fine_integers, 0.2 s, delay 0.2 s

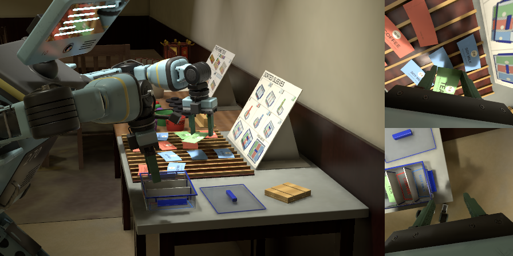R 476 -136 136, 19 5 -98, 36 -93 2, 68. L 516 441 97, 6 5 -100, 96 -28 4, 56. Base. Camera 807 -1562 625, -16 96 -25, 99 16 0
47618,-13576,13602,-30565,-5708,-3067,6823,51569,44083,9664,-25070,-18772,-1270,5629,0,0,0

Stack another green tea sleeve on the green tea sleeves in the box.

47624,-13582,13591,-30558,-5707,-3064,6823,50421,32241,10442,-27851,-14376,-1853,5421,7,3,-1
